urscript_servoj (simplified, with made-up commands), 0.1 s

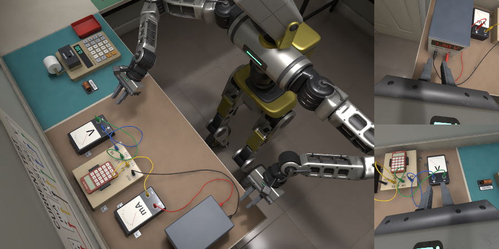R joints 75 60 -82 114 41 -67 57, 543 -265 193, 70 -6 -71, 4 -99 13, 21. L joints 96 95 -110 138 49 -56 -125, 390 338 173, 62 -1 -79, 0 -100 0, 22. Torso joints 461. Base. Camera 703 400 1182, -28 -37 -89, -81 59 1
right: servoj([1.3041, 1.0525, -1.4249, 1.9911, 0.7098, -1.1751, 0.9945])
right: rq_move(206)
left: servoj([1.6801, 1.6619, -1.9187, 2.4062, 0.8494, -0.9696, -2.1777])
left: rq_move(205)
set_torso([0.461])
set_base([0.000, 0.000, 0.0000])

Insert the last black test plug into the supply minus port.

left: servoj([1.7064, 1.6970, -1.8600, 2.4410, 0.9318, -1.0237, -2.2256])
set_base([0.000, 0.000, -0.0002])
